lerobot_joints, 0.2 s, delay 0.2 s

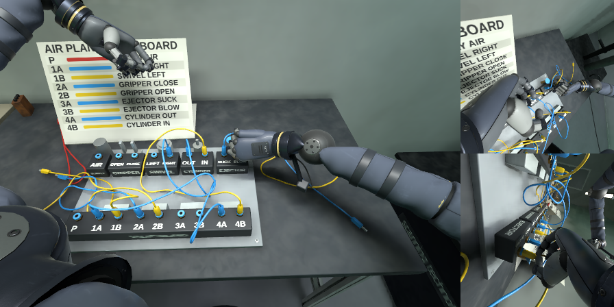R joints 73 13 -91 86 -67 20 65, 515 206 80, 60 66 -46, -74 67 0, 0, tips 16 41 104, 20 50 106, 6 45 63, -10 43 56, -22 42 51. L joints 64 82 -42 83 -54 94 -137, 442 402 277, -35 -82 -45, -81 3 58, 13, tips 17 -27 107, 17 -67 107, 7 -43 74, -10 -40 66, -21 -39 60. Torso joints 676. Base. Head 26 49. Camera 118 34 523, 59 29 -75, 44 -90 0
{"right_j1.pos": 73.1, "right_j2.pos": 12.9, "right_j3.pos": -91.2, "right_j4.pos": 86.4, "right_j5.pos": -67.2, "right_j6.pos": 20.4, "right_j7.pos": 65.4, "right_grip.pos": 0, "right_thumb_x.pos": 15.6, "right_thumb_y.pos": 41.5, "right_thumb_z.pos": 103.8, "right_index_x.pos": 19.6, "right_index_y.pos": 50.0, "right_index_z.pos": 106.1, "right_middle_x.pos": 6.2, "right_middle_y.pos": 44.8, "right_middle_z.pos": 62.7, "right_ring_x.pos": -10.2, "right_ring_y.pos": 42.7, "right_ring_z.pos": 56.0, "right_little_x.pos": -21.7, "right_little_y.pos": 41.5, "right_little_z.pos": 51.1, "left_j1.pos": 64.3, "left_j2.pos": 81.6, "left_j3.pos": -42.2, "left_j4.pos": 83.4, "left_j5.pos": -53.6, "left_j6.pos": 94.4, "left_j7.pos": -137.4, "left_grip.pos": 14, "left_thumb_x.pos": 17.1, "left_thumb_y.pos": -26.9, "left_thumb_z.pos": 106.6, "left_index_x.pos": 17.3, "left_index_y.pos": -66.7, "left_index_z.pos": 107.5, "left_middle_x.pos": 6.6, "left_middle_y.pos": -43.2, "left_middle_z.pos": 74.1, "left_ring_x.pos": -10.1, "left_ring_y.pos": -40.1, "left_ring_z.pos": 65.9, "left_little_x.pos": -21.1, "left_little_y.pos": -39.3, "left_little_z.pos": 59.8, "t1.pos": 676.0, "forward.pos": 0.0, "left.pos": 0.0, "turn_left.pos": 0.0, "pan.pos": 25.9, "tilt.pos": 48.8}

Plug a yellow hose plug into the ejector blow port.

{"right_j1.pos": 73.3, "right_j2.pos": 13.1, "right_j3.pos": -91.1, "right_j4.pos": 86.6, "right_j5.pos": -67.1, "right_j6.pos": 20.9, "right_j7.pos": 65.5, "right_grip.pos": 0, "right_thumb_x.pos": 20.2, "right_thumb_y.pos": 55.3, "right_thumb_z.pos": 95.7, "right_index_x.pos": 22.9, "right_index_y.pos": 34.9, "right_index_z.pos": 94.8, "right_middle_x.pos": 6.2, "right_middle_y.pos": 44.8, "right_middle_z.pos": 62.7, "right_ring_x.pos": -10.1, "right_ring_y.pos": 43.6, "right_ring_z.pos": 55.6, "right_little_x.pos": -21.1, "right_little_y.pos": 40.7, "right_little_z.pos": 51.7, "left_j1.pos": 64.5, "left_j2.pos": 81.3, "left_j3.pos": -42.1, "left_j4.pos": 83.2, "left_j5.pos": -53.7, "left_j6.pos": 94.6, "left_j7.pos": -137.2, "left_grip.pos": 14, "left_thumb_x.pos": 16.9, "left_thumb_y.pos": -26.9, "left_thumb_z.pos": 106.6, "left_index_x.pos": 17.5, "left_index_y.pos": -67.0, "left_index_z.pos": 107.2, "left_middle_x.pos": 6.6, "left_middle_y.pos": -43.6, "left_middle_z.pos": 73.5, "left_ring_x.pos": -10.2, "left_ring_y.pos": -40.2, "left_ring_z.pos": 66.4, "left_little_x.pos": -20.8, "left_little_y.pos": -39.3, "left_little_z.pos": 59.9, "t1.pos": 675.4, "forward.pos": 0.1, "left.pos": 0.0, "turn_left.pos": 0.0, "pan.pos": 25.9, "tilt.pos": 48.8}
